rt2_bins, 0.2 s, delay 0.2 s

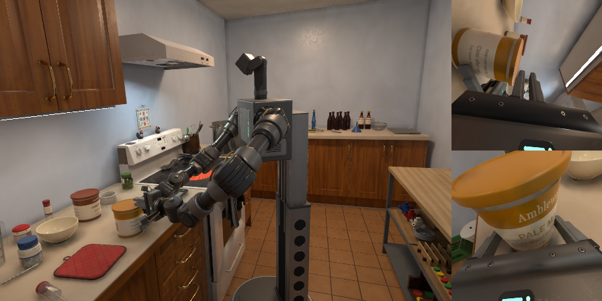R 675 182 946, 62 68 -38, 74 -67 0, 106. L 636 245 1070, 75 -66 -5, 4 -3 100, 10. Base. Camera 425 1300 1495, -14 -96 -22, -99 16 -4

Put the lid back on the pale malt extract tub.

0 128 128 128 128 128 128 31 141 116 126 146 147 129 255 128 128 128
